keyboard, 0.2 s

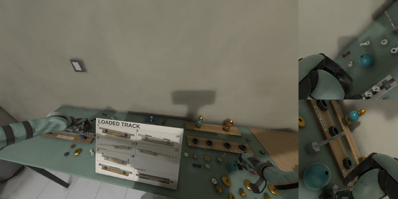R 463 566 210, 28 95 12, -5 -11 99, 7, tips 13 26 104, 13 53 105, 6 37 60. L -402 512 394, 0 100 0, -3 0 -100, 13, tips 12 -21 104, 13 -58 105, 5 -36 62. Base. Head 10 31. Camera 627, -1 59 80, 100 2 0

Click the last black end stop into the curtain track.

R> d2 f3 s3 q1 l1 middle 0 0 1
